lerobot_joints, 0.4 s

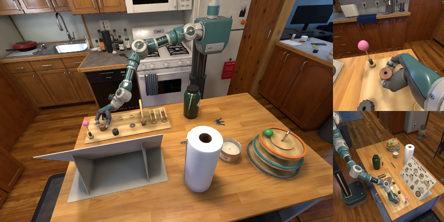R joints 26 81 -62 59 31 -37 155, 406 -799 37, 58 -27 -76, -42 -91 0, 35, tips 15 20 124, 24 71 125, 6 70 125, -10 40 59, -21 40 54. Torso joints 817. Base. Camera 1122 -534 667, -76 14 -64, 21 98 -4
{"j1.pos": 26.0, "j2.pos": 81.0, "j3.pos": -62.0, "j4.pos": 59.2, "j5.pos": 30.6, "j6.pos": -37.2, "j7.pos": 154.5, "grip.pos": 36, "thumb_x.pos": 15.1, "thumb_y.pos": 20.4, "thumb_z.pos": 124.3, "index_x.pos": 24.3, "index_y.pos": 70.7, "index_z.pos": 125.4, "middle_x.pos": 5.8, "middle_y.pos": 69.6, "middle_z.pos": 124.9, "ring_x.pos": -9.6, "ring_y.pos": 39.8, "ring_z.pos": 59.2, "little_x.pos": -20.9, "little_y.pos": 39.8, "little_z.pos": 53.8, "t1.pos": 816.5, "forward.pos": 0.0, "left.pos": 0.0, "turn_left.pos": 0.0}

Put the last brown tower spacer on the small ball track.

{"j1.pos": 26.6, "j2.pos": 84.1, "j3.pos": -60.7, "j4.pos": 64.5, "j5.pos": 28.9, "j6.pos": -37.4, "j7.pos": 155.2, "grip.pos": 21, "thumb_x.pos": 17.1, "thumb_y.pos": 42.6, "thumb_z.pos": 119.3, "index_x.pos": 22.7, "index_y.pos": 58.5, "index_z.pos": 122.5, "middle_x.pos": 5.8, "middle_y.pos": 59.8, "middle_z.pos": 121.9, "ring_x.pos": -9.7, "ring_y.pos": 40.3, "ring_z.pos": 57.4, "little_x.pos": -21.0, "little_y.pos": 40.3, "little_z.pos": 51.8, "t1.pos": 816.5, "forward.pos": 0.0, "left.pos": 0.1, "turn_left.pos": 0.0}
